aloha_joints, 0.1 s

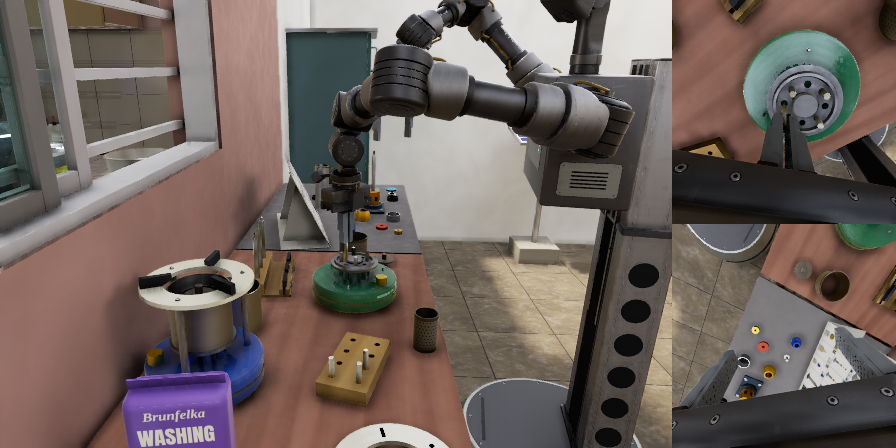R joints 140 11 -131 104 -50 41 -142, 500 -133 352, 0 0 -100, 62 78 0, 110. L joints 105 27 -115 96 -71 12 -58, 549 225 162, 0 0 -100, -59 -81 1, 5. Torso joints 661. Base. Camera 300 1251 542, 24 -92 -31, -97 -26 0
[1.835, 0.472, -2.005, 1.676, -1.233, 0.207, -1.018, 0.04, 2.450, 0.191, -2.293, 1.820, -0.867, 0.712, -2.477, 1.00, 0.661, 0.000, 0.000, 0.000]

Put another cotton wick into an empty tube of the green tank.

[1.830, 0.470, -2.005, 1.675, -1.230, 0.203, -1.018, 0.00, 2.450, 0.191, -2.293, 1.820, -0.867, 0.711, -2.477, 1.00, 0.661, 0.000, 0.000, 0.000]
